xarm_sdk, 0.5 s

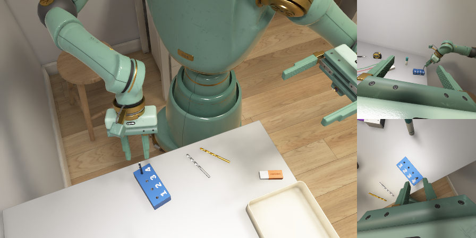R 523 105 119, 30 24 -92, 63 -78 0, 33. L 314 382 324, 86 -50 -12, -51 -86 -1, 110. Camera 741 389 803, -44 -32 -84, -56 83 -2
right.set_servo_cartesian([523.5, 105.2, 118.8, -180.0, -22.7, 38.9])
right.set_gripper_position(254)
left.set_servo_cartesian([313.9, 381.8, 323.8, -174.1, -82.8, -36.4])
left.set_gripper_position(850)

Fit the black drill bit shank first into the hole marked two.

right.set_servo_cartesian([536.0, 118.9, 73.6, -180.0, -22.7, 38.9])
right.set_gripper_position(154)
left.set_servo_cartesian([314.0, 381.8, 323.7, -174.0, -82.8, -36.5])
